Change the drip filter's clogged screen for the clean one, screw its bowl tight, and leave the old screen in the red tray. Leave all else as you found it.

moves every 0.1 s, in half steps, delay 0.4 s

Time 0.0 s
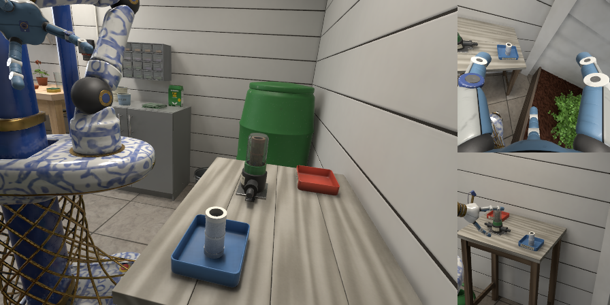C519 R414494369567543439430508429142t500418647i571541647m429541647e412450476

hold
Rt500506500i495497500m505497500
Rt500512500i490494500m510494500
Rt500511500i490494500m510494500
Rt500509499i491495499m509495499
Rt500506500i491495500m509495500
Rt500505500i490495500m510495500
Rt500506500i490494500m510494500
Rt500507500i491495500m509495500
Rt500508500i496498500m504498500
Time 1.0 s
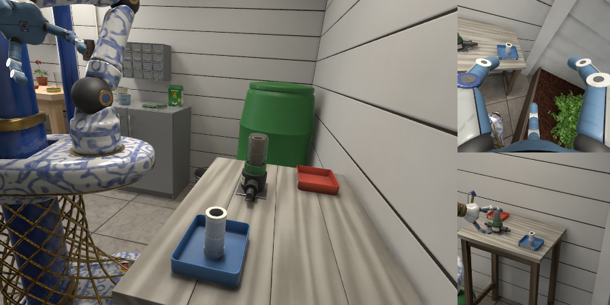C519 R414494369567543439430508429119t500432647i558534647m442533647e412450476

Rt500508500i497498500m503498500
R502500499502500499500t500501500i497498500m503498500
R506500498508498497500t500507500i484490498m516490498
R515502497516494495500t500501500i499500500m501500500e481490487
R524502492525492497500t500503500i499499500m501499500e467486482
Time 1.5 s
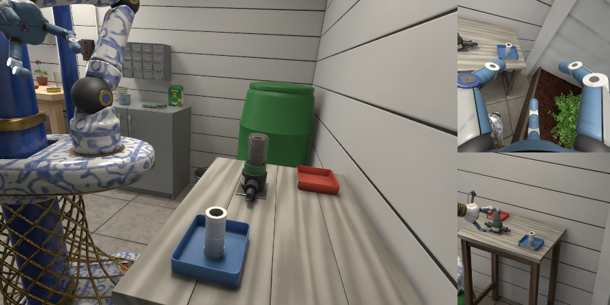C519 R414494369567543439430508429094t500442647i547527647m453527647e412450476

R532504489532490496500i508504501m492504501e460482472
R541506488542490497500t500501500e456478460
R551508488549490499500i503502500m497502500e455478449
R558510488554490503500e456476436
R568514488557492510500e462476424
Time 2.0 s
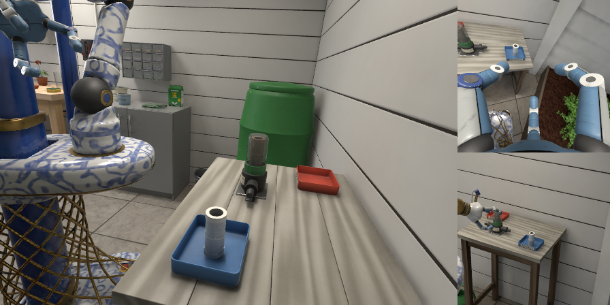C519 R418494368570549448433520428083t500447647i541524647m459524647e408448473

R579516487559494516500e472478414
R591518488558498525500e486484406
R601520493555502532500e501488403
R610522499547508537500e519492404
R621526506539512543500e538498410
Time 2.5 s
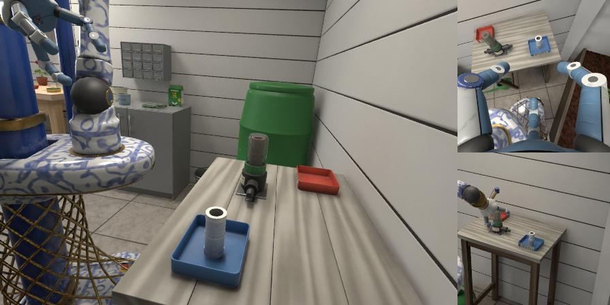C519 R433498366571569483437549439088t500448647i545526647m455526647e397442459

R629528517530514545500
R634528528520516545500
R637528539511520542500e580516447
R635528550501522539500
R632528562493522535500
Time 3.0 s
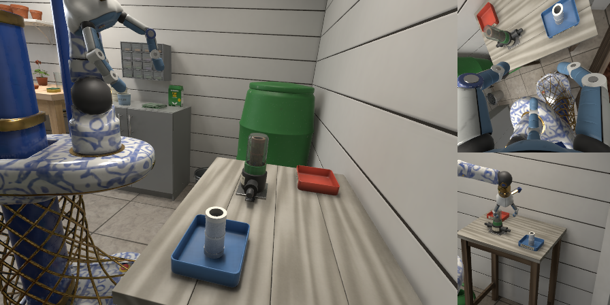C519 R461504366544589515418546466088t500448647i545526647m455526647e400439433

R621526568490522530500
R610524573486520522500
R596522574486518515500
R579520571485516511500
R564518560488514507500
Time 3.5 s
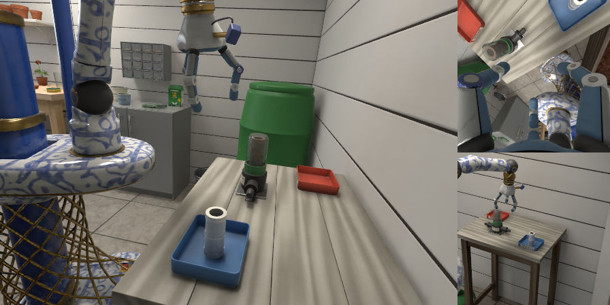C519 R495512379512598515402514483088t500448647i545526647m455526647e421444420

R547512547491510504500
R531508532494506502500
R516504518
R505500506499502498500
hold
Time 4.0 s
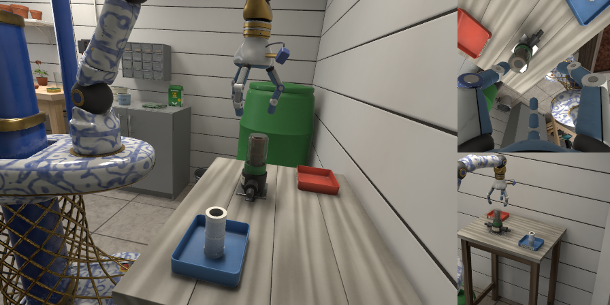C519 R516518396500600502400500497088t500448647i545526647m455526647e439451422

R499500498
hold
R502504499t500504500i497498500m503498500
R503512500500504500500t500506499i492495499m508495499
R508526501500508500500t500501500i499500500m501500500
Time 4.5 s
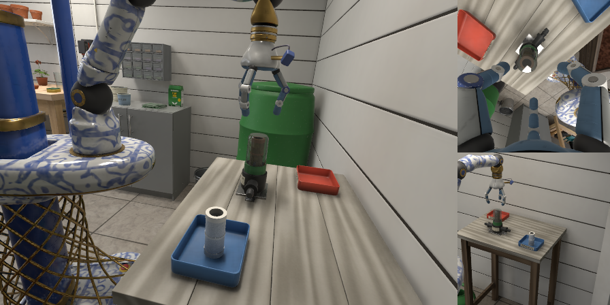C519 R519518400500600500400500500088t500448647i545526647m455526647e442452424

R514544502500514500500t500505499i494497499m506497499
R518558504500518500500t500500501i502501500m498501500
R515562504500516500500
R511562502500512500500t500499500
R506556501
R503546500
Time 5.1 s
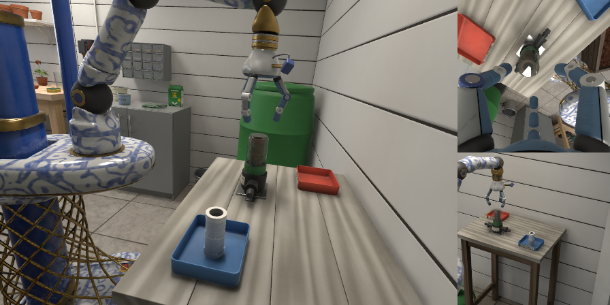C519 R521524400500600500400500505079t500452646i541524646m459524646e444453424

R501530502499502498500
R500518500
R500508500
hold
hold
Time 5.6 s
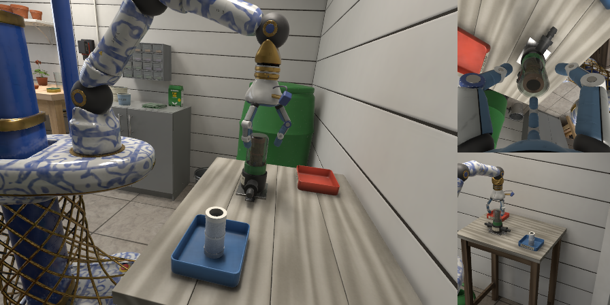C519 R524539400500600500401500514080t500452646i542524646m458524646e449457424

Rt500502500i498499500m502499500
R500500500500498500500t500505500i496498500m504498500
hold
R500500500500500500500t500505500i496498500m504498500
Rt500505500i496498500m504498500
Rt500505500i496498500m504498500
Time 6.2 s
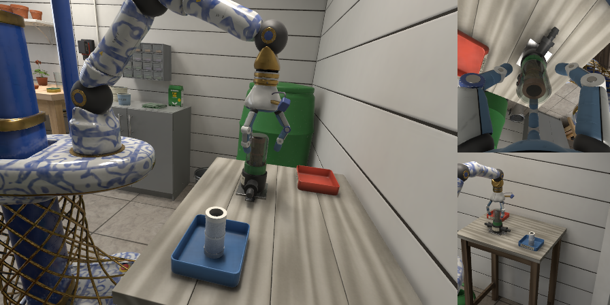C519 R524542400500600500401500515079t500453646i542524646m458524646e449457424

Rt500505500i496498500m504498500
R500500500500498500500t500505500i496498500m504498500
Rt500505500i496497500m504497500
Rt500505500i496497500m504497500
Rt500505500i496497500m504497500
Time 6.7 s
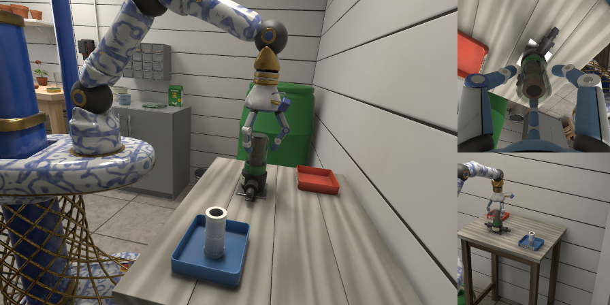C519 R524542400500600500401500515066t500460646i536521646m464521646e449457424

R500498500500496500500t500505500i496498500m500500501
R500498500500484500500t500499500i496498500
R500500500500470500500t500499500i496498500
R498500501500456500500t500507498i493496498m509495497
R500500500501452502500t500519493i480488491m524487490
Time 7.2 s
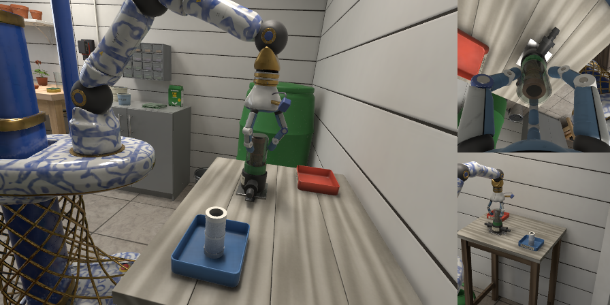C519 R524542400500600500401500514053t500468647i530517646m469518647e449457424

R500500500501466502500t500529487i468480481m536480481
R500498500500486500500t500531485i467477478m539481478
Rt500530486i470476480
Ri471475480m541483478
R498498501500494500500i472475480
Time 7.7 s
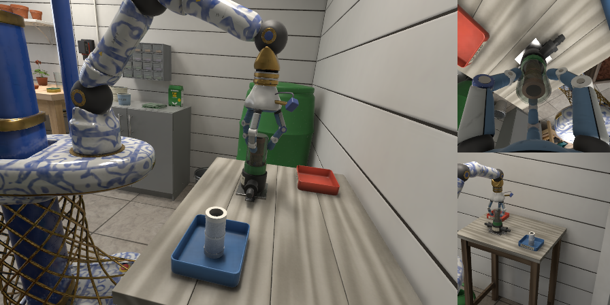C519 R524542400500600500401500485049t500469646i525518646m469516647e449457423

R500498503500472500500m541484478
R500498503500444500500
R500498503500412500500e495500479
R501498504501390502500
R500498503501380502500
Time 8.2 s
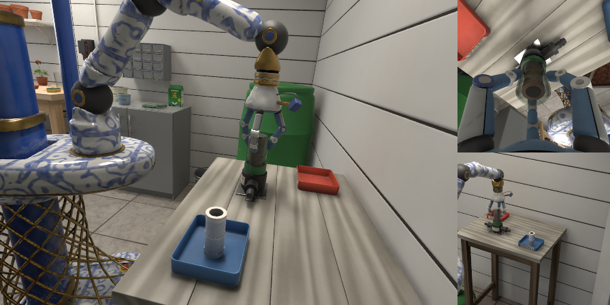C519 R524542400500600500402500479047t500470646i523518645m468515646e449457422

R501498502502380499500
R501498502502378499500i467478479m536480479
R500498503500380500500
R500498503501380502500e494504475
R500498503501380502500
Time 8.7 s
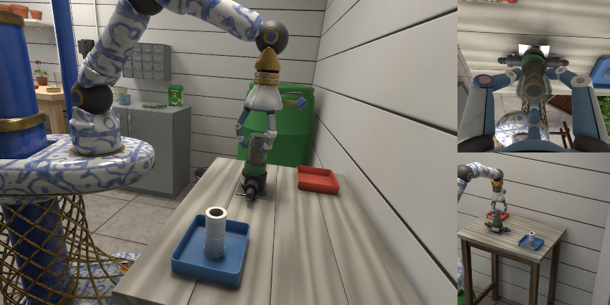C519 R524542401499600500446500416047t500470646i526515646m472518646e448457418

R500498503501380502500
R500498503500378500500
R500498503503380500500
R497498502503380500500e493508470
R498498501501380502500
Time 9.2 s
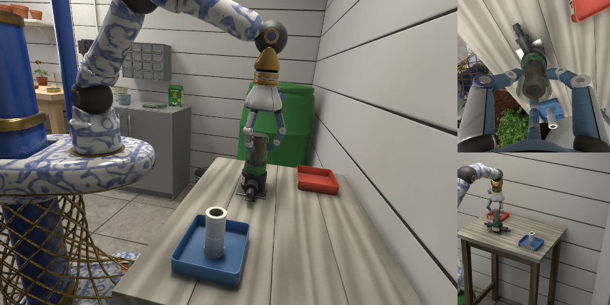C519 R524542401500600500549500413047t500470646i526515646m471518646e446458413

R498498501500378500500
R498498501500380500500
R498498501501380502500e495512469
R498498501501380502500
R498498501501380502500
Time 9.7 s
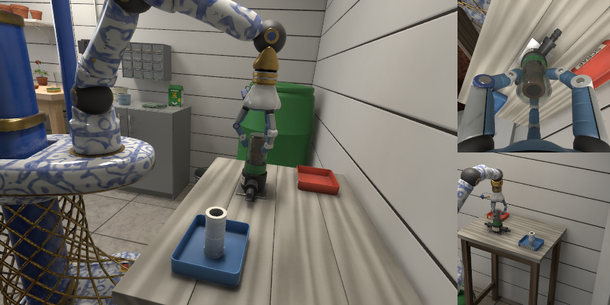C519 R523541401500600500600500503047t500470646i526515646m471518646e444459406

R498498501500380500500i467479479m536479479
R500498500500380500500e498520470
R500498500501380502500
R500498500501380502500
R500498500500380500500
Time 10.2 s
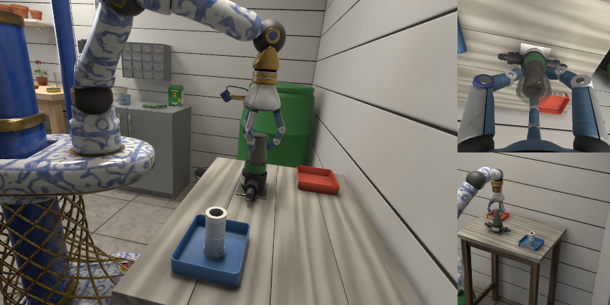C519 R523541401500600500544500590047t500470646i526515646m471518646e443462399

R500498500500380500500
R503498500500380500500e505528469
R503498500500382500500
R501498502500396500500
R501498502500416500500
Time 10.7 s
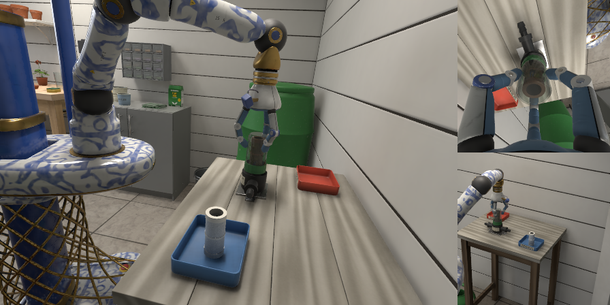C519 R523541400500600500441500580047t500470646i526516646m471517646e443467392

R501498502500450500500
R500498500
hold
hold
Rt500516494i482488492m519488492
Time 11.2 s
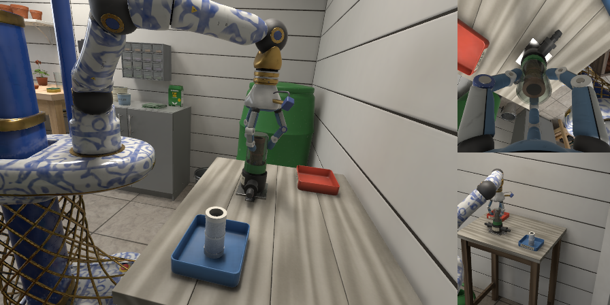C519 R524541400500600500400500497047t500470646i526516646m471518646e443473386

Rt500501500i499500500m501500500
R500498500500502500500t500499500i501500500m499500500
R498498501500506500500t500498500i501500500m499501500
R500500503500528500500i501500500m499500500
R498500504500554500500t500498500i501501500m498501500
R498500501500584500500t500493500i505504500m495502500e498486514
R498498501500606500500t500493500i505505500m497501500
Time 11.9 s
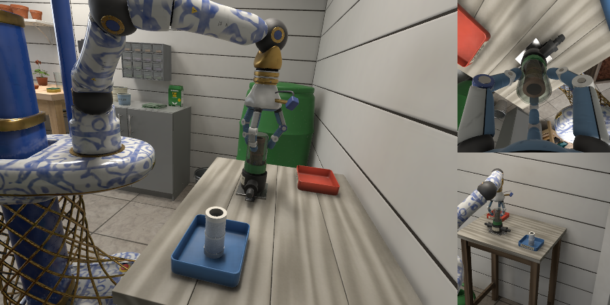C519 R524541400500600500400500490051t500468646i528517646m469519647e443473385

R500498500500616500500i505503500
R500498500500618500500i502501500
R500500500500620500500
R500500500500620500500e500482524
R500500500498618501500
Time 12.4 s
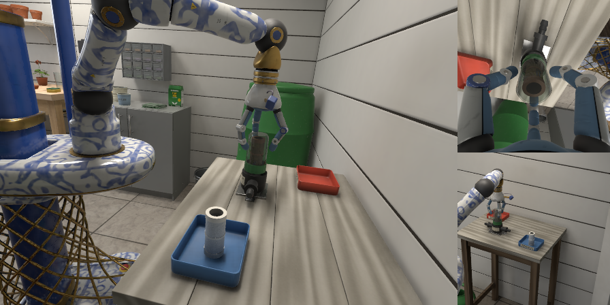C519 R523541401500600500416500554063t500461646i534520646m466520647e443470389

R499500498498618501500
R500498500499618498500
R498498501499618498500e500484524
R498498501500618500500
R500500500500620500500
